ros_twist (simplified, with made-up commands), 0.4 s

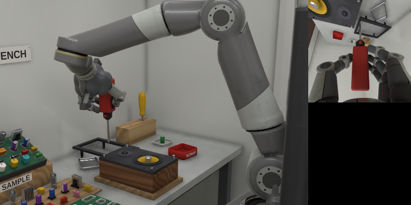R 612 51 1054, 33 -69 -65, 91 41 3, 35, tips 0 -28 174, 30 29 178, 0 30 178, -30 29 178. Base. Camera -342 869 1341, 66 -72 -23, -74 -68 1

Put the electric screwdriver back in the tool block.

twist: {linear: {x: 0.127, y: -0.197, z: -0.008}, angular: {x: 0.00, y: -0.01, z: 0.84}}
gripper: {position: 0.020}
thumb: {thumb_x: 0.000, thumb_y: 0.000, thumb_z: 0.000}
index: {index_x: 0.000, index_y: 0.000, index_z: 0.000}
middle: {middle_x: 0.000, middle_y: 0.000, middle_z: 0.000}
ring: {ring_x: 0.000, ring_y: 0.000, ring_z: 0.000}
cmd_vel: {linear: {x: 0.000, y: 0.000}, angular: {z: 0.000}}
